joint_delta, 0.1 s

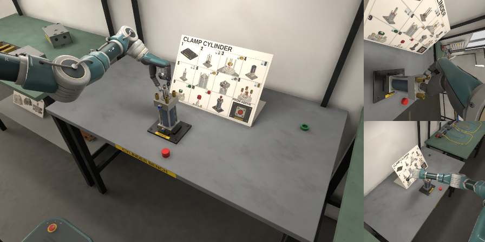R joints 50 26 -46 55 2 -90 52, 638 -363 196, -34 -36 -87, 72 -69 1, 3, tips 15 34 124, 16 59 126, 7 45 63, -10 43 56, -22 42 51. Torso joints 900. Base. Camera -12 -885 771, 61 42 -67, 53 -85 -6

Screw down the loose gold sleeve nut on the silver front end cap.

R435599485665547619369502t500498500i500502500m500500500r500500500l501499500 B500500500
